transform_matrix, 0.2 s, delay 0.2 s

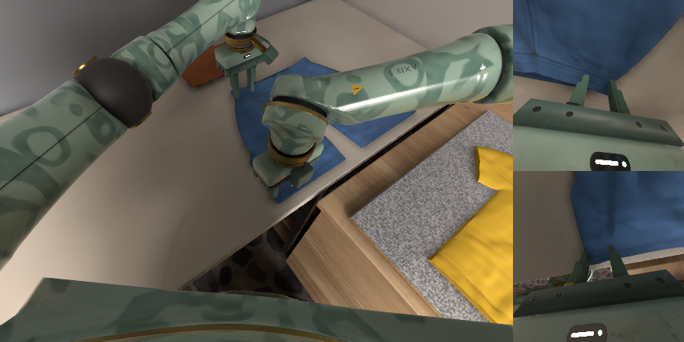R 373 -28 145, 0 0 -100, 64 -77 0, 34. L 647 83 145, 0 0 -100, -64 77 0, 35. Base. Head 5 60. Camera 165 6 559, 50 4 -87, 9 -100 0
right matrix: 0.765 0.644 0.003 0.373 0.644 -0.765 -0.003 -0.028 0.000 0.004 -1.000 0.145; gripper: 0.034
left matrix: -0.772 -0.636 0.002 0.647 -0.636 0.772 0.001 0.083 -0.002 -0.001 -1.000 0.145; gripper: 0.035
base: 0.000 0.000 0.000
head: 0.089 1.049

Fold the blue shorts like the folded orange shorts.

right matrix: 0.765 0.643 0.003 0.373 0.643 -0.765 -0.003 -0.028 0.000 0.004 -1.000 0.142
left matrix: -0.772 -0.636 0.002 0.647 -0.636 0.772 0.001 0.083 -0.002 0.000 -1.000 0.143
base: 0.000 0.000 -0.001
head: 0.090 1.049
